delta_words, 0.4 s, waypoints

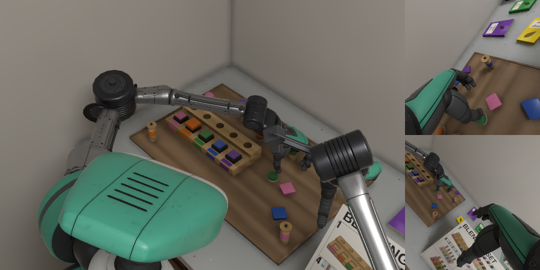R 209 649 542, 0 100 0, 52 0 85, 96, tips 15 -12 123, 21 106 124, 4 106 125, -13 107 122, -28 104 102. L 210 939 887, 0 100 0, -97 0 -24, 52, tips 15 -13 124, 24 -80 125, 6 -81 125, -10 -41 65, -21 -40 59. Base. Camera 1009, -1 68 73, 100 2 0

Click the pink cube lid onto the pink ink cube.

R right 0 L left 7 down 18 near 29 ccw 1 close 1t500500500i500500500m500500500r500501502l500500500 B500500500
